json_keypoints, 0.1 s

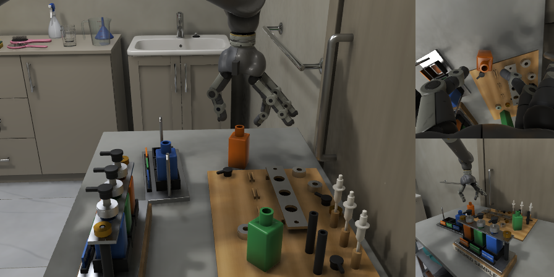R 607 452 140, 0 0 -100, 99 -11 0, 69, tips 0 -47 176, 30 125 156, 0 45 178, -30 125 156. Camera 748 -539 537, -20 89 -42, 98 22 0
{"arm": {"points": [607.1, 451.9, 260.4, 562.9, 456.6, 140.3, 651.5, 447.1, 140.4], "thumb": [0.0, -47.3, 175.9], "index": [30.3, 125.2, 156.5], "middle": [0.0, 45.1, 177.9], "ring": [-30.3, 125.0, 156.4]}}

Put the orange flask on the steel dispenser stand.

{"arm": {"points": [607.1, 452.1, 248.2, 564.6, 456.7, 128.1, 649.9, 447.5, 128.2], "thumb": [0.0, -44.3, 175.9], "index": [30.3, 125.6, 156.8], "middle": [0.0, 42.1, 177.9], "ring": [-30.3, 125.1, 156.3]}}
